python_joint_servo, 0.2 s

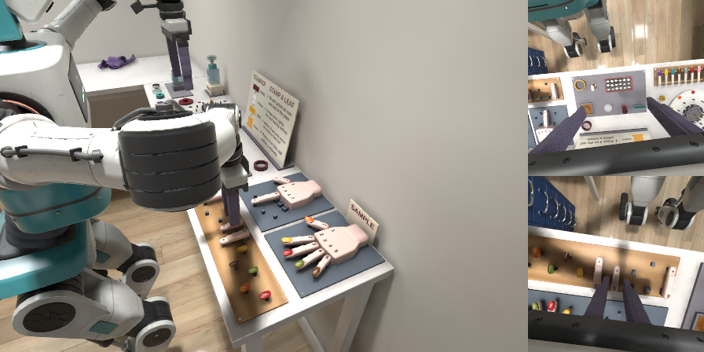R joints 110 52 -120 121 -87 71 -112, 384 -224 50, 0 0 -100, 5 100 0, 28. L joints 126 42 -100 105 -61 97 -118, 403 178 269, 0 0 -100, 0 100 0, 128. Torso joints 324. Base. Camera 214 -725 556, 37 72 -59, 89 -46 0
right.servo_j([1.916, 0.910, -2.098, 2.110, -1.515, 1.247, -1.952])
right.gripper.move(0.028)
left.servo_j([2.195, 0.732, -1.749, 1.832, -1.063, 1.690, -2.052])
left.gripper.move(0.128)
torso.move(0.324)
base.move(0.000, 0.000, 0.000)

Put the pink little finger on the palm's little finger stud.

right.servo_j([1.928, 0.903, -2.118, 2.111, -1.510, 1.236, -1.952])
left.servo_j([2.197, 0.731, -1.749, 1.831, -1.062, 1.692, -2.052])
torso.move(0.323)
